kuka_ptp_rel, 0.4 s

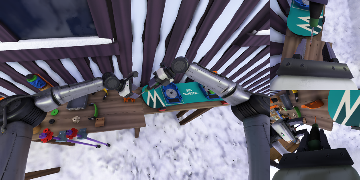R joints 79 46 -75 96 109 -70 -135, 551 -150 240, -2 62 -79, 2 -79 -62, 29. L joints 87 26 -95 95 108 -43 -31, 536 -41 200, 0 -71 -71, -100 -1 0, 50. Torso joints 303. Base. Head -6 55. Camera 232 -8 662, 57 -6 -82, -11 -99 0

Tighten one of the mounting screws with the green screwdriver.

R: PTP_REL {A1 7.56, A2 -0.08, A3 -4.70, A4 -8.62, A5 -8.76, A6 -15.79, A7 -5.49}
R: GRIP(0.4)
L: PTP_REL {A1 0.35, A2 0.71, A3 0.47, A4 0.48, A5 0.38, A6 -0.66, A7 -0.07}
SET_torso({t1 -0.8})
